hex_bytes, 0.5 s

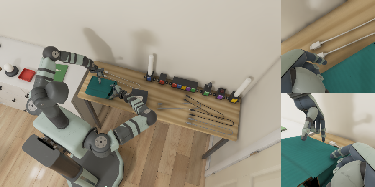R -216 1410 763, -75 66 4, 1 -4 100, 61, tips 13 -10 103, 12 90 103, 6 37 63, -9 34 55. L -289 1408 870, 19 85 -49, -11 -47 -87, 60, tips 12 10 103, 13 -89 104, 5 -36 62, -8 -34 56. Base. Camera 1495, 0 88 47, 100 0 0

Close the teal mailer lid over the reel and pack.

80983E7F08008008007BD80589280A8027158198008008008008008007B881E8928B7817824403800800800800800800800800800800800800800800800
